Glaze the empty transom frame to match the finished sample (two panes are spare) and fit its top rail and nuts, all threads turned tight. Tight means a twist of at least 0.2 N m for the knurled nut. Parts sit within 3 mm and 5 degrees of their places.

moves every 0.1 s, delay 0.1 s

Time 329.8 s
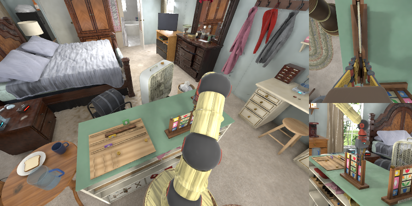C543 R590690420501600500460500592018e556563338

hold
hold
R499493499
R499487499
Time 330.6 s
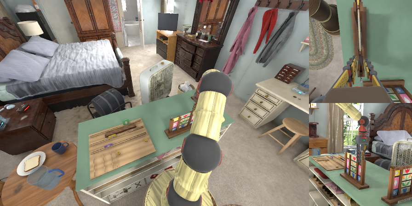C543 R590682420501600500460500592024e555559335

R500442499
R499442498
R497444498
R494450498
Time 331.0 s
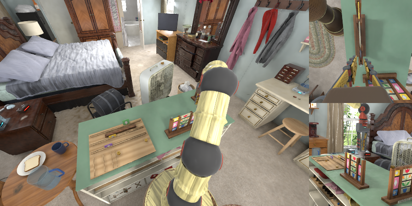C543 R590659420501600501460500592024e552551328

R487461496
R477476494
R466492492
R459504491
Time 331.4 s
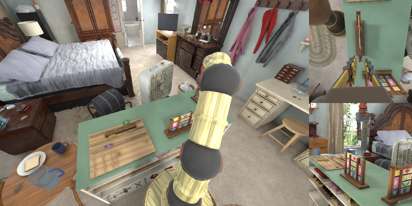C543 R584643419501600501460500592024e548546323

R453514489
R450518489
R448521488
R448521489
